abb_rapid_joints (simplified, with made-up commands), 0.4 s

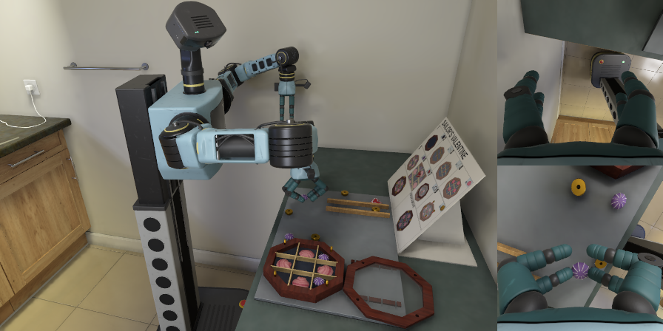R joints 100 22 -107 112 -91 87 76, 384 -70 71, 6 -22 -97, -97 -22 -1, 16, tips 19 -17 108, 19 15 107, -19 18 108, -19 -18 108. L joints 116 94 -92 130 -76 109 -52, 322 360 221, 0 0 -100, 0 -100 0, 112, tips 19 66 131, 19 -66 131, -19 -66 131, -19 66 131. Torso joints 685. Base. Camera 330 -999 662, -11 89 -44, 99 10 -4
T_ROB_R: MoveAbsJ [99.5,22.1,-107.5,112.3,-90.9,86.6,76.4], v10, fine, tool0;
T_ROB_R: g_MoveTo 16.0;
T_ROB_R: Set_thumb [18.5,-16.9,107.5];
T_ROB_R: Set_index [18.6,15.2,107.1];
T_ROB_R: Set_middle [-18.6,17.8,108.1];
T_ROB_R: Set_ring [-18.6,-17.7,108.0];
T_ROB_L: MoveAbsJ [115.6,94.4,-92.0,129.7,-76.0,109.1,-52.3], v10, fine, tool0;
T_ROB_L: g_MoveTo 111.7;
T_ROB_L: Set_thumb [18.8,65.8,130.9];
T_ROB_L: Set_index [18.6,-66.0,131.1];
T_ROB_L: Set_middle [-18.6,-66.1,131.1];
T_ROB_L: Set_ring [-18.6,66.2,131.0];
Set_torso [685.5];
Set_base [0.0,0.0,0.0];

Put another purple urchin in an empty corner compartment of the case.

T_ROB_R: MoveAbsJ [103.5,46.4,-113.5,130.7,-99.1,85.3,59.3], v300, fine, tool0;
T_ROB_R: g_MoveTo 15.9;
T_ROB_R: Set_thumb [18.5,-16.9,107.6];
T_ROB_R: Set_index [18.6,15.7,106.9];
T_ROB_R: Set_middle [-18.6,15.3,106.8];
T_ROB_R: Set_ring [-18.6,-15.0,106.8];
T_ROB_L: MoveAbsJ [115.6,94.4,-92.0,129.8,-76.1,109.2,-52.3], v10, fine, tool0;
T_ROB_L: g_MoveTo 111.5;
T_ROB_L: Set_thumb [18.9,65.9,130.9];
T_ROB_L: Set_index [18.6,-65.9,131.8];
T_ROB_L: Set_ring [-18.6,66.1,131.0];
Set_base [0.0,-0.2,0.0];
